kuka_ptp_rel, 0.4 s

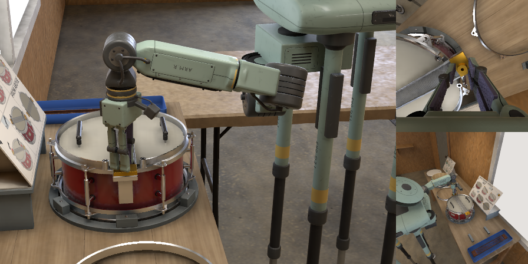R joints -82 113 77 88 66 102 -153, 654 284 1008, 0 0 -100, 61 79 0, 27. Torso joints 593. Base. Camera 826 1581 1658, -23 -88 -41, -97 25 1

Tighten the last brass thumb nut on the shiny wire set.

PTP_REL {A1 -0.33, A2 0.84, A3 0.89, A4 0.07, A5 -0.77, A6 -0.90, A7 -8.56}
GRIP(12.0)
